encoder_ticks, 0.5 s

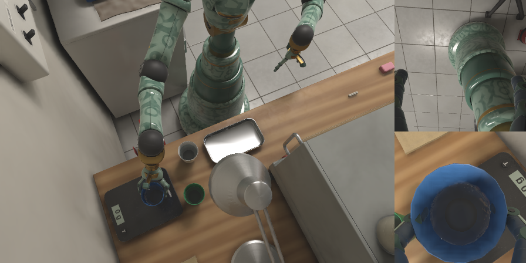R joints 46 41 -3 64 25 -72 103, 521 -478 142, 56 -30 -77, -48 -88 -1, 52, tips 0 -32 97, 0 30 97. L joints 9 39 -31 132 39 -111 140, 249 151 18, 0 0 -100, 0 -100 0, 83, tips 0 50 96, 0 -49 97. Torso joints 453. Camera 663 -399 941, -31 13 -94, 40 92 -1
2577,2513,2016,2771,2328,1230,3215,52,0,-32,97,0,30,97,2149,2488,1694,3553,2491,788,3643,83,0,50,96,0,-49,97,453

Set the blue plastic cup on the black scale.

2574,2518,2031,2644,2342,1341,3153,37,0,-29,97,0,23,97,2149,2488,1694,3553,2491,788,3643,83,0,50,96,0,-49,97,453
